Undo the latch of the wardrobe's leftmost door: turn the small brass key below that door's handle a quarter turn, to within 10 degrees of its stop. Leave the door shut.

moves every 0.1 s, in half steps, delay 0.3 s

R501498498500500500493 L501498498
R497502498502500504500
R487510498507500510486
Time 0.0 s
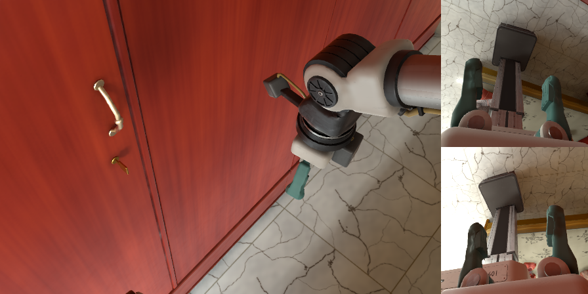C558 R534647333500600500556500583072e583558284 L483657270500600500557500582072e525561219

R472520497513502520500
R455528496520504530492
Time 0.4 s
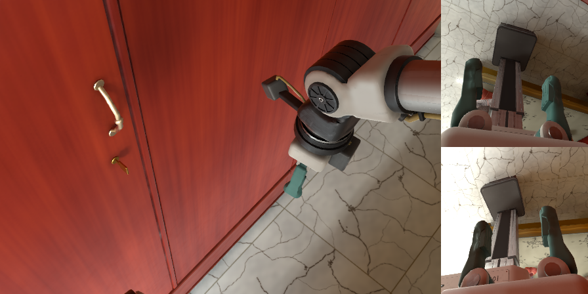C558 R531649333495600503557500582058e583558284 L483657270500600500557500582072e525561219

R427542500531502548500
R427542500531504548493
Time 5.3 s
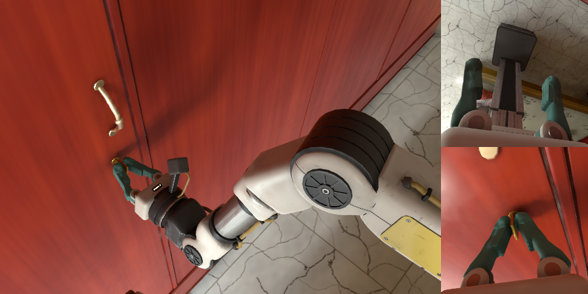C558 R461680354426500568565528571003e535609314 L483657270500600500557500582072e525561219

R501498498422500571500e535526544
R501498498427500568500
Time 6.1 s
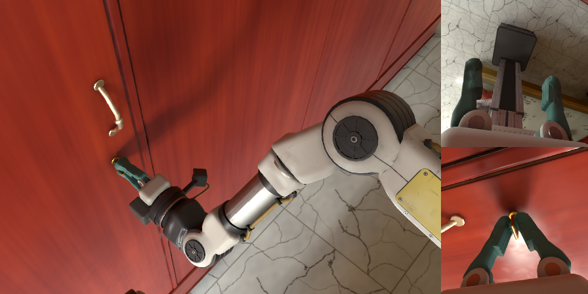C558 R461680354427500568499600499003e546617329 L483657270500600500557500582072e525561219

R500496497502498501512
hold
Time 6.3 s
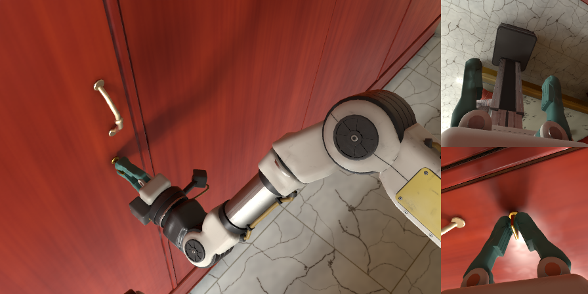C558 R461680354427500568499600499003e546617329 L483657270500600500557500582072e525561219

R500496497500500500500
hold
hold
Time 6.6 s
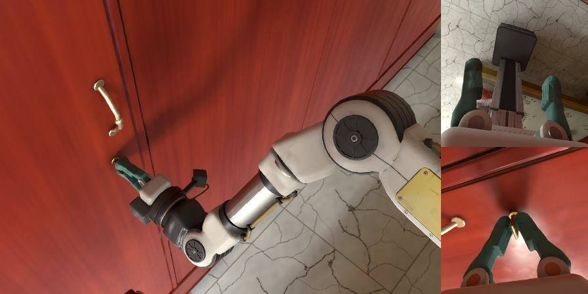C558 R461680354426500568499600499003e546618329 L483657270500600500557500582072e525561219

hold
R510500493500500500518
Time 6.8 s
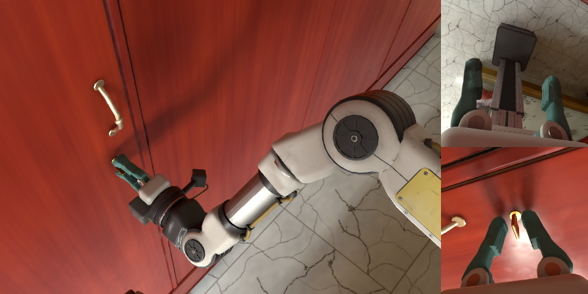C558 R460680354426500568499600499018e546617329 L483657270500600500557500582072e525561219

R523498480
R538498466500500500522
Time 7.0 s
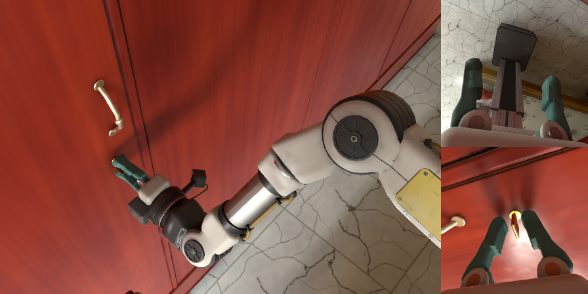C558 R460680354426500568499600499018e546617329 L483657269500600500557500582072e525561219

R553498452
R562498444502500501522
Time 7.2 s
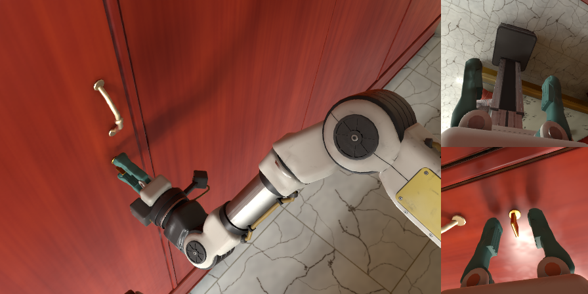C558 R462680353426500568499600499036e546617329 L483657270500600500557500582072e525561219

R563498442
R557498448
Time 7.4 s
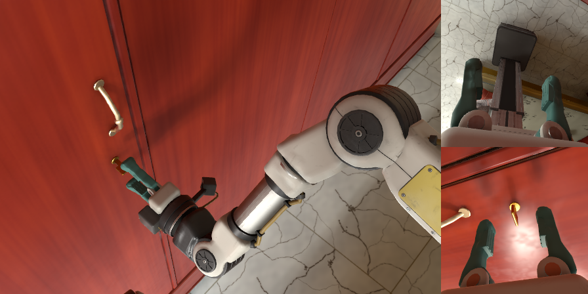C558 R466680349426501568499600498054e547616330 L483657270500600500557500582072e525561219

R546498459
R529498474
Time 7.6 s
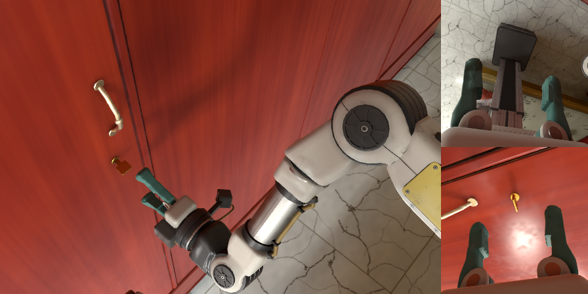C558 R473680343426500567499600499072e548614330 L483657270500600500557500582072e525561219

hold
hold
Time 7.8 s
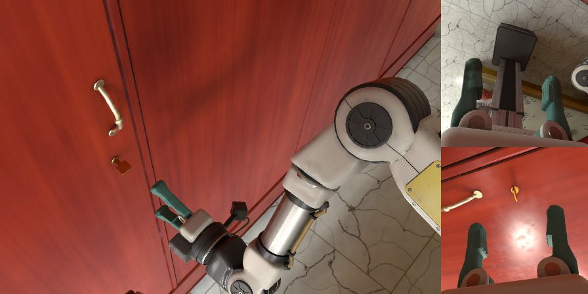C558 R479680338426500567499600499072e549613331 L483657270500600500557500582072e525561219

R501500498
hold
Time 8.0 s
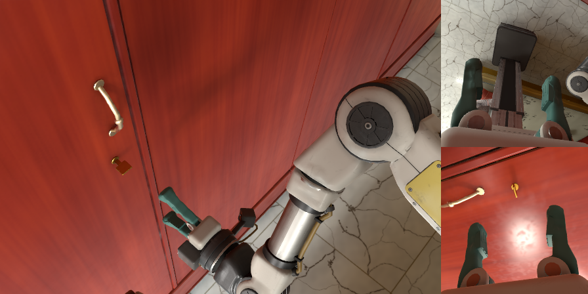C558 R481680336426500567499600499072e549613331 L483657270500600500557500582072e525561219

hold
hold
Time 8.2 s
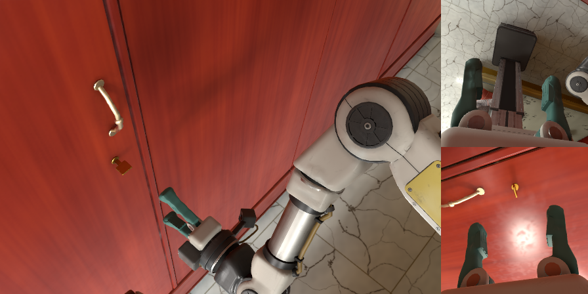C558 R481680336426500568499600499072e549613331 L483657270500600500557500582072e525561219

hold
hold
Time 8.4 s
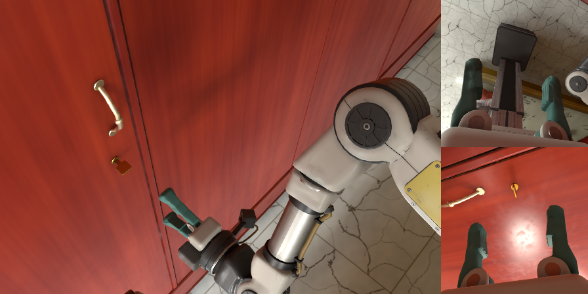C558 R481680336426500568499600499072e549613331 L483657270500600500557500582072e525561219

hold
hold
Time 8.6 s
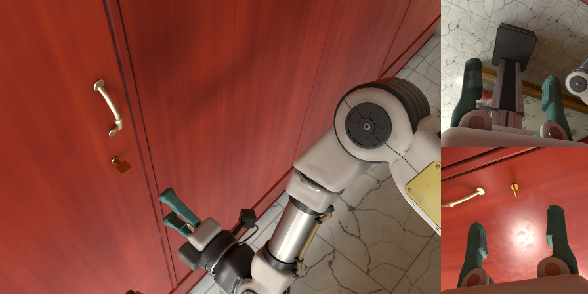C558 R481680336426500568499600499072e549613331 L483657270500600500557500582072e525561219

hold
hold
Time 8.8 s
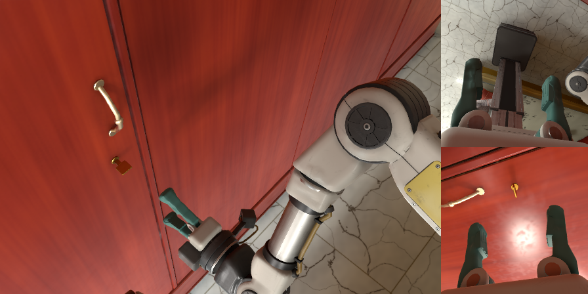C558 R481680336426500568499600499072e549613331 L483657270500600500557500582072e525561219

hold
hold
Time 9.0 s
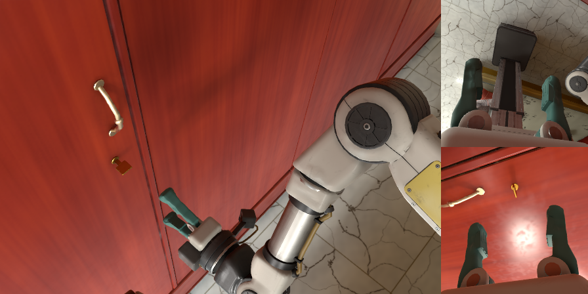C558 R481680336426500568499600499072e549613331 L483657270500600500557500582072e525561219

done
